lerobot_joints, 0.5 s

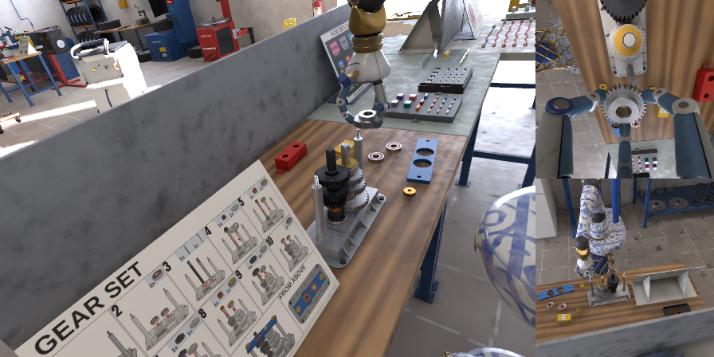R joints 9 22 -10 103 4 55 17, 486 -133 235, 0 -1 -100, 79 -62 1, 54, tips 0 -37 146, 30 18 146, -29 17 146. Torso joints 584. Base. Camera 230 541 555, 56 -63 -54, -81 -57 -17
{"j1.pos": 9.1, "j2.pos": 22.3, "j3.pos": -10.1, "j4.pos": 103.2, "j5.pos": 4.1, "j6.pos": 54.7, "j7.pos": 17.3, "grip.pos": 38, "thumb_x.pos": 0.0, "thumb_y.pos": -36.7, "thumb_z.pos": 146.1, "index_x.pos": 30.0, "index_y.pos": 17.5, "index_z.pos": 145.9, "middle_x.pos": -28.9, "middle_y.pos": 17.2, "middle_z.pos": 146.1, "t1.pos": 583.7, "forward.pos": 0.0, "left.pos": 0.0, "turn_left.pos": 0.0}

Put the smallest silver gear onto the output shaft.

{"j1.pos": 3.0, "j2.pos": 19.7, "j3.pos": -10.2, "j4.pos": 107.4, "j5.pos": 4.1, "j6.pos": 53.0, "j7.pos": 30.0, "grip.pos": 28, "thumb_x.pos": 0.0, "thumb_y.pos": -15.0, "thumb_z.pos": 138.6, "index_x.pos": 3.5, "index_y.pos": 1.7, "index_z.pos": 133.3, "middle_x.pos": -2.4, "middle_y.pos": 1.3, "middle_z.pos": 133.5, "t1.pos": 583.9, "forward.pos": 0.0, "left.pos": 0.0, "turn_left.pos": 0.0}
